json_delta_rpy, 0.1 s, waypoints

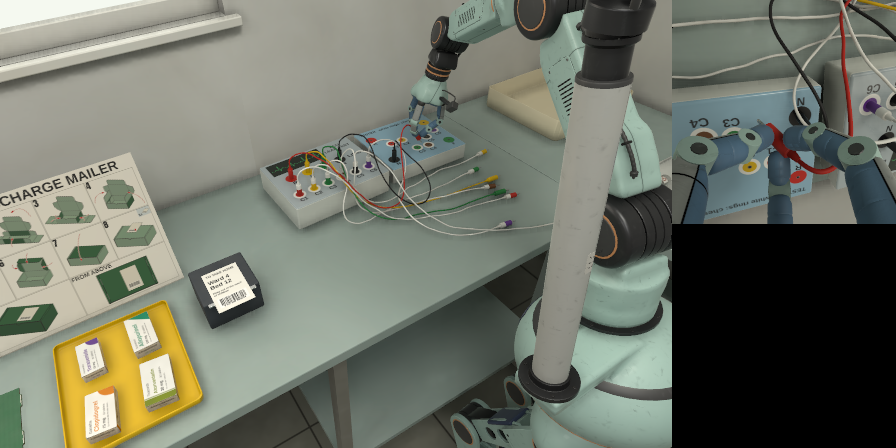R 565 -46 145, 11 25 -96, 54 79 27, 11, tips 0 -18 147, 11 2 145, -12 2 144. Base. Camera -297 667 785, 67 -35 -65, -51 -86 -6

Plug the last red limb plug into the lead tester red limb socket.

{"arm": {"position": {"x": 82.2, "y": 21.2, "z": 0.0}, "rotation": {"roll": 15.4, "pitch": -8.7, "yaw": -2.6}, "grip": 0.00, "thumb": {"thumb_x": 0.0, "thumb_y": -0.4, "thumb_z": 0.5}, "index": {"index_x": -14.3, "index_y": -1.2, "index_z": -7.1}, "middle": {"middle_x": 14.1, "middle_y": -0.2, "middle_z": -6.4}}, "base": {"forward": -0.2, "left": 0.5, "turn_left": 0.0}}
